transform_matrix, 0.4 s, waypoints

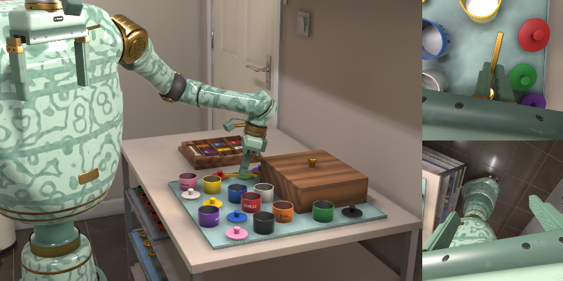R 344 -226 480, 0 0 -100, 0 -100 0, 110. L 238 527 57, -20 -16 -97, -59 81 -1, 8. Base. Camera 1042 -780 670, -55 77 -32, 82 57 -1
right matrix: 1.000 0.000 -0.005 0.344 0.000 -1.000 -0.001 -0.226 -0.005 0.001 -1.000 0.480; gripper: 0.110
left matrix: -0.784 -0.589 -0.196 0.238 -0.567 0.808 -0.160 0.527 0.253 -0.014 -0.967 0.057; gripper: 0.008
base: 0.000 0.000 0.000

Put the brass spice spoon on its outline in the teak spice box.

left matrix: -0.960 -0.148 -0.240 0.118 -0.141 0.989 -0.043 0.583 0.243 -0.007 -0.970 0.072; gripper: 0.000
